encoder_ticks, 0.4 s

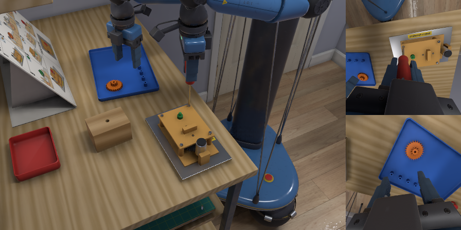R joints 40 -11 115 0 -104 -26, 299 -399 109, 0 0 -100, -24 -97 0, 60. L joints -52 24 85 0 -109 168, 384 -172 181, 0 0 -100, 90 44 0, 27. Torso joints 841. Base. Camera 1045 14 723, -66 -23 -72, -34 94 0
2502,1927,3351,2048,865,1750,60,1457,2319,3012,2045,812,3960,27,841,0,0,2048

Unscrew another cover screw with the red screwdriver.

2502,1927,3352,2049,865,1750,60,1458,2318,3026,2046,803,3850,0,841,0,0,2048
